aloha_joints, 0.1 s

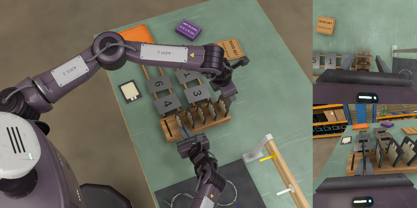R joints 53 21 -74 66 -36 22 -144, 552 104 67, 6 91 -42, 100 -7 0, 5. L joints 98 12 -106 46 -65 3 -57, 736 127 209, 39 -3 -92, -7 -100 0, 67. Torso joints 801. Camera 265 -274 1270, 18 39 -90, 91 -42 0
[1.718, 0.211, -1.844, 0.808, -1.139, 0.059, -0.996, 0.61, 0.919, 0.367, -1.285, 1.154, -0.636, 0.384, -2.516, 0.05, 0.801]

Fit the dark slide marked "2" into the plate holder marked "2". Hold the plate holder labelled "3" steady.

[1.715, 0.210, -1.845, 0.806, -1.136, 0.058, -0.996, 0.53, 0.920, 0.367, -1.286, 1.153, -0.637, 0.384, -2.516, 0.00, 0.801]
